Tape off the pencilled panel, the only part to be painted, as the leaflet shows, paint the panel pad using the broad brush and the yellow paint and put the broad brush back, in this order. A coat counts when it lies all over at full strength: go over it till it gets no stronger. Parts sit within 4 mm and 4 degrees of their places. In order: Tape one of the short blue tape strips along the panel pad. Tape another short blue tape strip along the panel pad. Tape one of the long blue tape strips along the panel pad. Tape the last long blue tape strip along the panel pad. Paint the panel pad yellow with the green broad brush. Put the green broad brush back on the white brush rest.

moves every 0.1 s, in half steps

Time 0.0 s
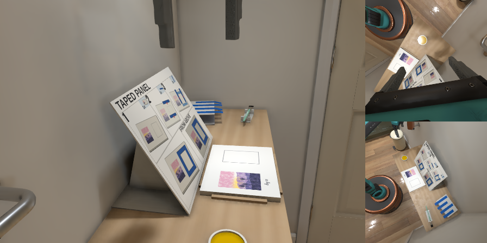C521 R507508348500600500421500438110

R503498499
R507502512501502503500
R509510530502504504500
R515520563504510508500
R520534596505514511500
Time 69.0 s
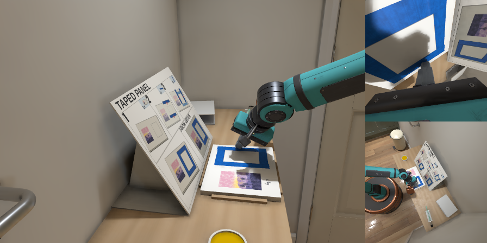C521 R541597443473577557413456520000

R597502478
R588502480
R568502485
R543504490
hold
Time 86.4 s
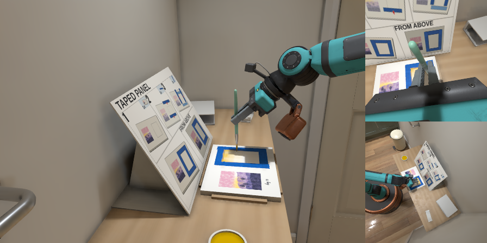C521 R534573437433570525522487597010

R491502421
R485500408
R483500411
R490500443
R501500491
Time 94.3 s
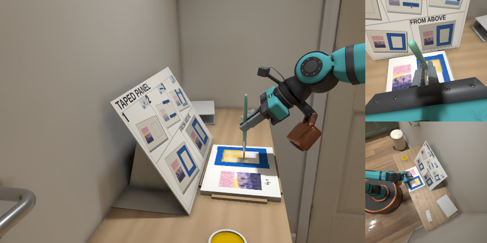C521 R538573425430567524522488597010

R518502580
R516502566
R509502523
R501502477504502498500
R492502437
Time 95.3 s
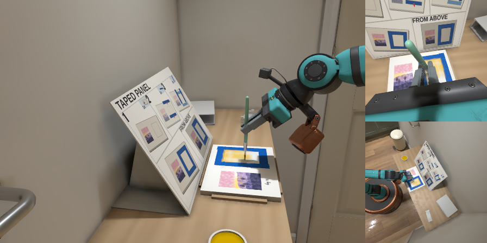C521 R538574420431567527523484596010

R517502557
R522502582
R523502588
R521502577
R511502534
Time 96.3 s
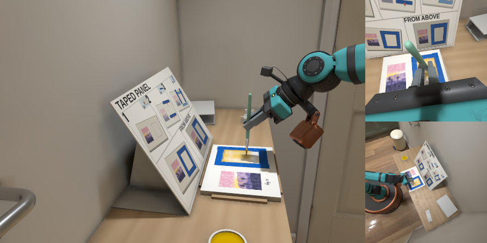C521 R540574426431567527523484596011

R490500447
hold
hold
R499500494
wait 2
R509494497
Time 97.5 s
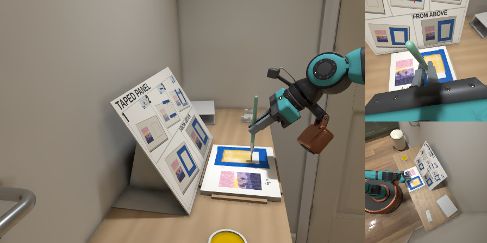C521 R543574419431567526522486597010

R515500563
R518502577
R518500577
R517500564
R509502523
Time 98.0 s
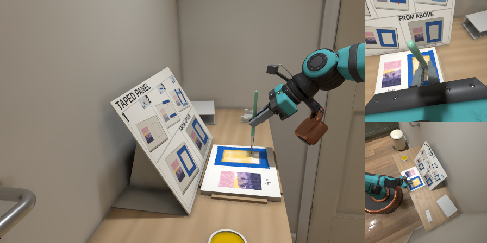C521 R546574433430567525522487597010

R500502476
R490502436
R486502413
R483500411
R485500422
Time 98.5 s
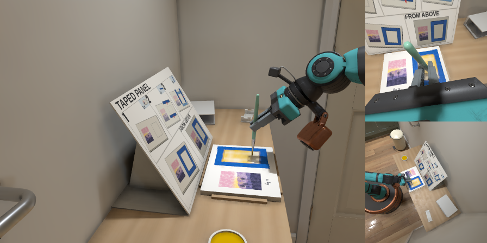C521 R545574424431567528523484596011

R495500465
R507502514
R518502558
R524502582
R523502588
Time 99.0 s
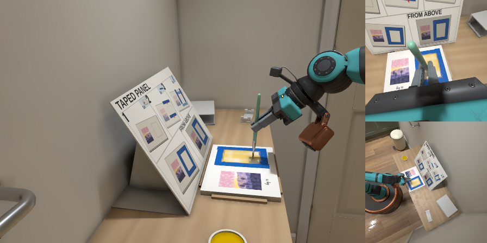C521 R546574425430567525522487597011

R519502576
R509502533
R501502484
R494502441
R488502417
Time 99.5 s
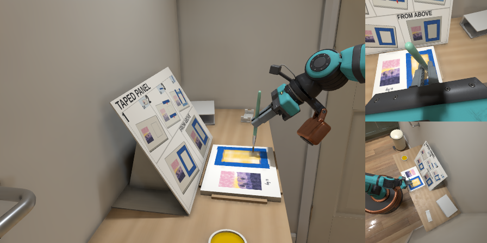C521 R548574432431567526522485596010

R483502414
R484498424
R489488449
R495476472
R498474492
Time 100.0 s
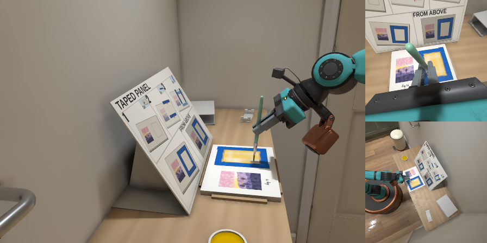C521 R545573418431567526522486596010

hold
hold
hold
hold
R493492481500496500500
R483484457498492499500
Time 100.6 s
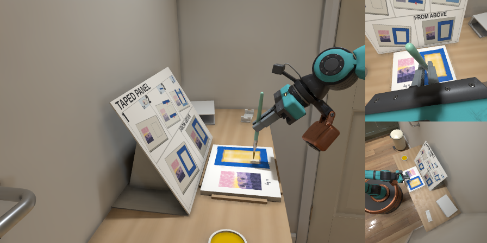C521 R545571417431567526522486596010

R469472421499484497500
R459462393499478497500
R448452366499472497500
R442450350498470499500
R438454342498466499500
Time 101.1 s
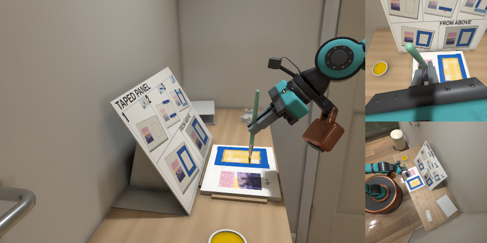C521 R536563396429569516508486599010

R437468336498466499500
R436486334497464501500
R436506334499466502500
R437518336498466503500
R440524346498468503500
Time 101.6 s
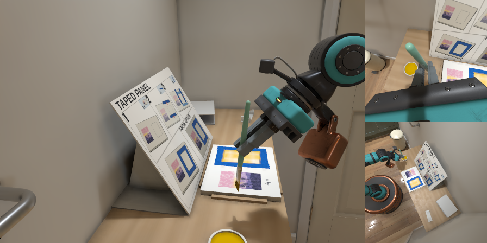C521 R523561363428569499485486598010

R452530368498472503500
R461538397498478503500
R477544431
R488546461499492502500
R497534483
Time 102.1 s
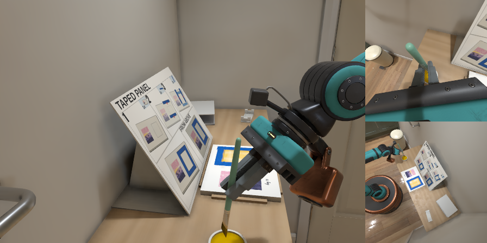C521 R515568343427568489472486595010

R500518493
hold
hold
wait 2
R501502498
R501506498
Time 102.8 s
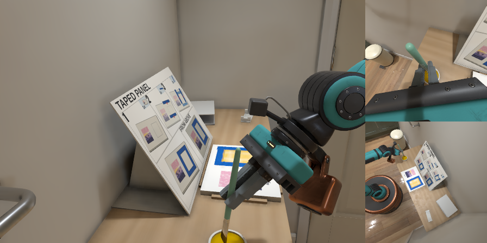C521 R514572342427568488471486595010

R501510498
R503512499
R503512499
R503512499
R501512498
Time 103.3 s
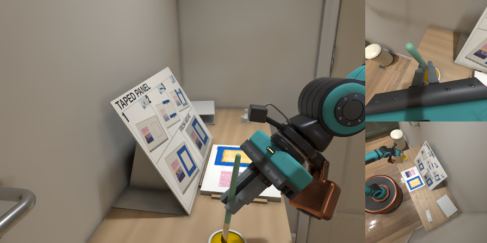C521 R514574342427568488471486595010

R501512498
R501498498
hold
hold
hold
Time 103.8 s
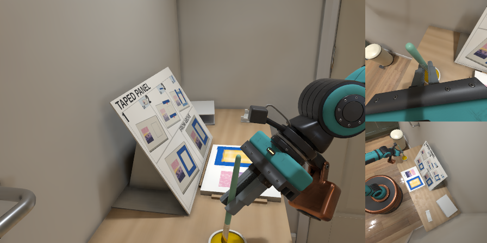C521 R514574342427568488471486595010

hold
hold
R504478512500502500500
R508460532500504500500
R514458572500512500500
R523474609502522501500
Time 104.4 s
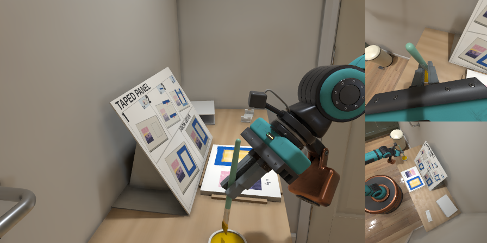C521 R516570349427568490474487596010

R526490636502528501500
R530496648502532501500
R531498651500532500500
R532500652500534500500
R532500652501534498500
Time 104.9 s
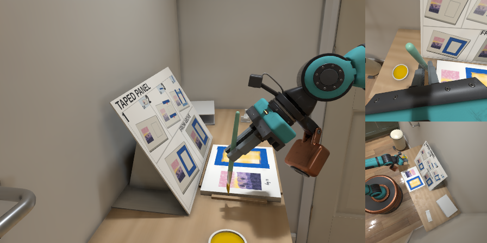C521 R521569379426567505495487599010

R532500652503534499500
R532500652503532499500
R532500649503532499500
R530502638501530498500
R527508624501526498500
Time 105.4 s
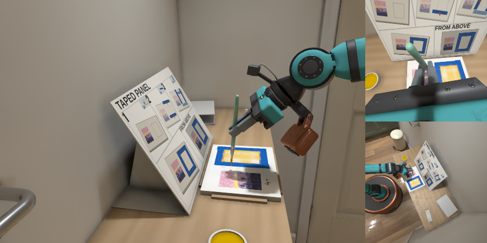C521 R528569409429568521516487598010

R522518599502518501500
R517524574502510501500
R511520544
R507510522
R504502505
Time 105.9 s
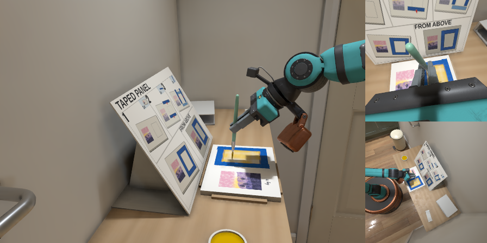C521 R530573422431567525522486597010

hold
hold
R501504498
R502508501
R507510519
R511504541
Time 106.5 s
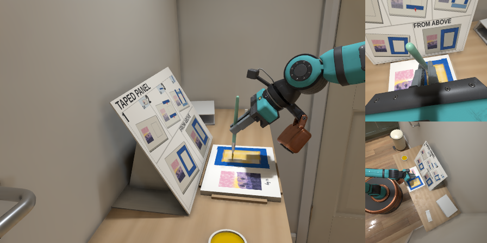C521 R531574423430567525522487597010

R515502563
R518502577
R518502577
R516502566
R508502524
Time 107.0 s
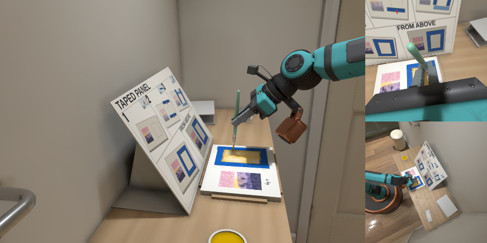C521 R534574437430567524521488597010

R500502478
R492502437
R487502412
R482502408
R485502422
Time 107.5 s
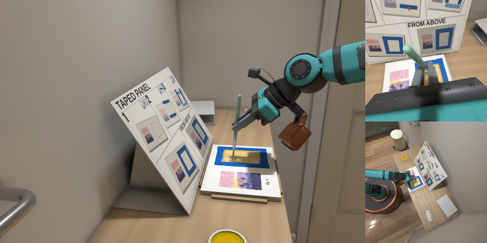C521 R532574425431567527523485596011

R496502466
R508502510
R517502553
R521500577
R522502585
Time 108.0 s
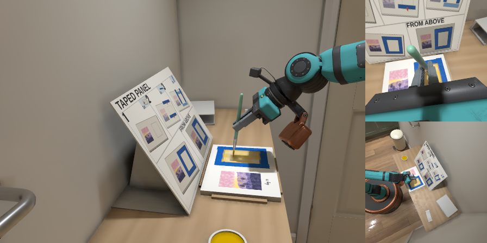C521 R534574429430567524521487597011

R519500576
R512488549
R506476526
R502474504
hold
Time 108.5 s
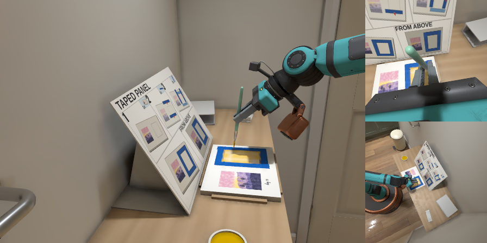C521 R535572438431568525522486597010

hold
hold
hold
R500484490
R495474475500496500500
R488470443499492497500
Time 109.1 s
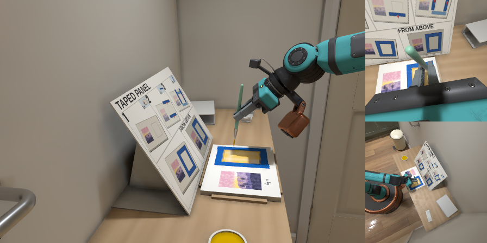C521 R535569435431568525521486597010

R481478410499486497500
R475486377499480497500
R472492356499478497500
R467492345499476497500
R466492339498474496500
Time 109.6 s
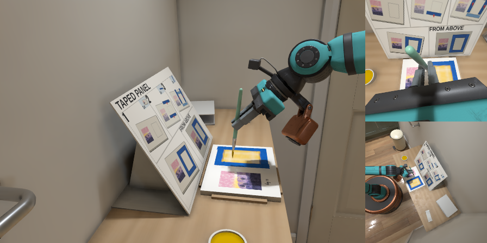C521 R530567413430569517510485598010

R466494339498472496500
R466494339499472497500
R466494339498472499500
R467494338498474499500
R467494338497474501500
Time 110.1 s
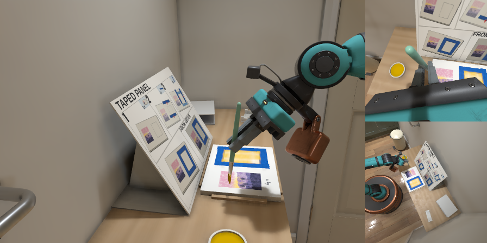C521 R522566377429571503490486598010

R468494341499474502500
R468494348499474502500
R471496357499476502500
R475506379499480502500
R482518406499484502500
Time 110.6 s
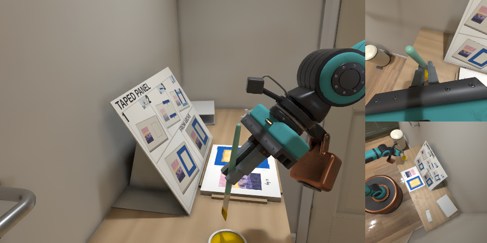C521 R515566348429570492475485596010

R488530439499488502500
R493536464497492501500
R497528483
R500516493
hold
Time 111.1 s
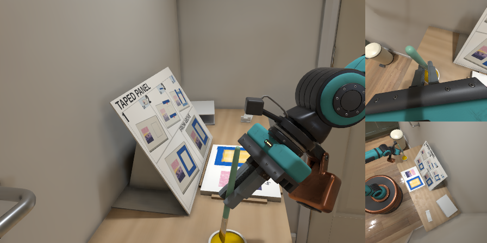C521 R514571342429570488471486595010

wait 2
R503500499
R503504499
R503508499
R501510498
R501512498
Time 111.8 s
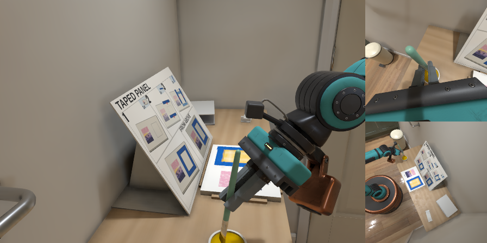C521 R514573342429570488471486595010

R501512498
R501512498
R501512498
R501512498
R501498498
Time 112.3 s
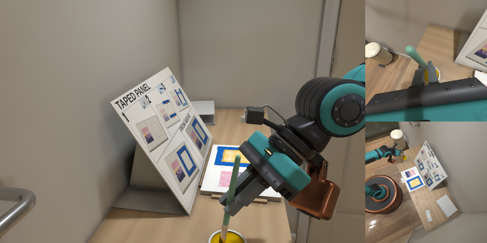C521 R514575342429569488471486595010

R501498498
hold
hold
hold
hold
R508478513500502500500
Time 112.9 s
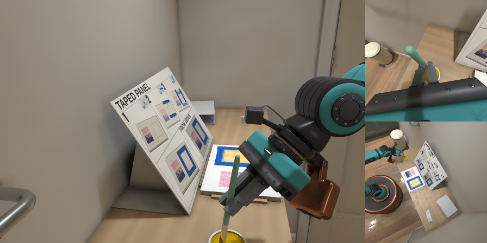C521 R514575342429570488471486595010

R515460532500506500500
R528458570500514500500
R540472605500522500500
R548490632502528501500
R553496642502532501500
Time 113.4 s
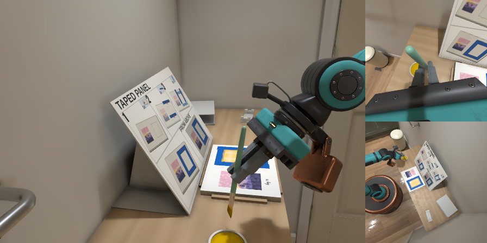C521 R521569360428569496482487597010

R554498645503532499500
R556500646501532498500
R556500646501532498500
R556500646501534498500
R556498646503534499500
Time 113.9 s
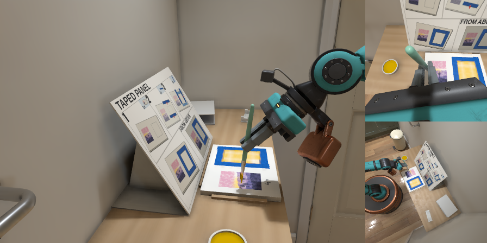C521 R531569387429570510501487599010

R554500645503532499500
R552504634503530499500
R546508618500526500500
R537518595500518500500
R528524572
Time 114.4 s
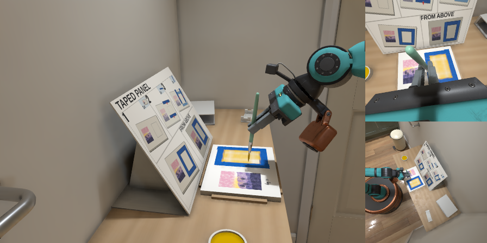C521 R541571415432570524521487597010

R517522546
hold
hold
hold
hold
R501504498
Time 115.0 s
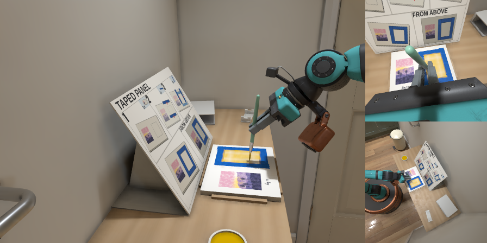C521 R543573419433570525522486597010

R502510501
R507510519
R511504541
R515502563
R518502577
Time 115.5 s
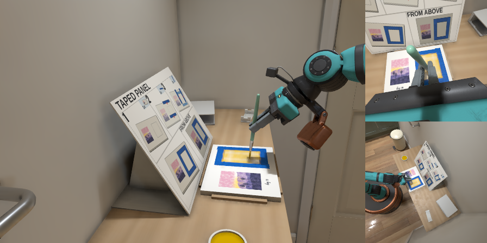C521 R544574425432569524521488597010

R518502577
R516502566
R508502524503502499500
R500502478
R492502437
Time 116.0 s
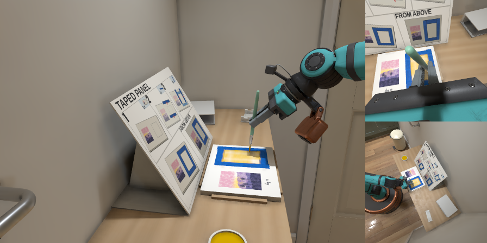C521 R546574432433569526522485596010

R486502413
R484502409
R485502422
R495502465
R507502512
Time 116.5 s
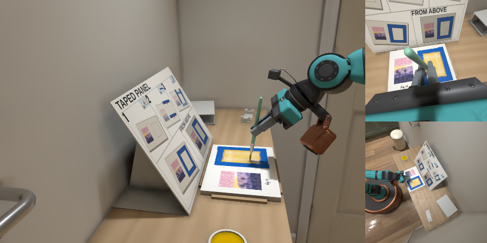C521 R544575419433569527522485596010

R516502554
R522502578
R521502584
R519500576
R512490549
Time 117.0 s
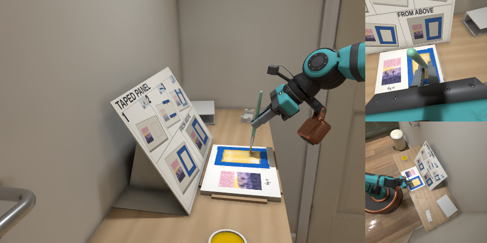C521 R548575433432570524522487597011

R506478523
R503476507
hold
hold
R501496498
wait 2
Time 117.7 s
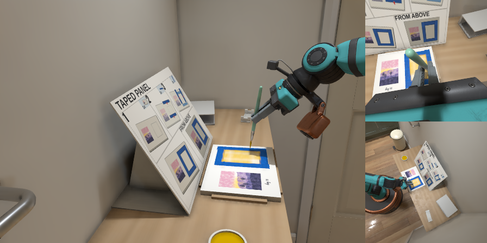C521 R548572435433570525522486597010

R498484489500498500500
R492474476500496500500
R480470443501492498500
R470478412499486497500
R458486380499480497500
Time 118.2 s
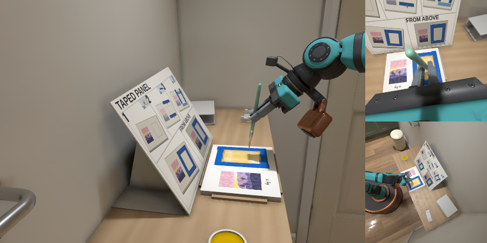C521 R544568425433570522517486597010

R452490361498476499500
R448492349498474499500
R446492345498474499500
R446494345498474499500
R446494345498474499500
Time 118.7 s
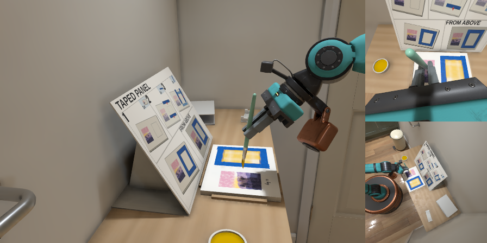C521 R534567398431571512502485599010

R447492343497472501500
R445492342497472501500
R444492344498472503500
R446494345498474503500
R448494352498474503500
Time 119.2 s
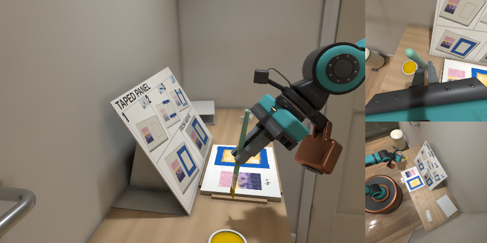C521 R522565363430571498483486598010

R452496361498476503500
R460504384498480503500
R468518408499484502500
R481530439499488502500
R490536464
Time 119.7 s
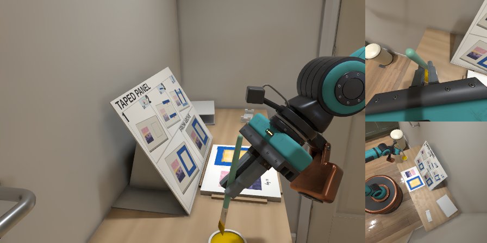C521 R514568343429570489472486595010

R497528483
hold
hold
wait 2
R503500499
R503504499
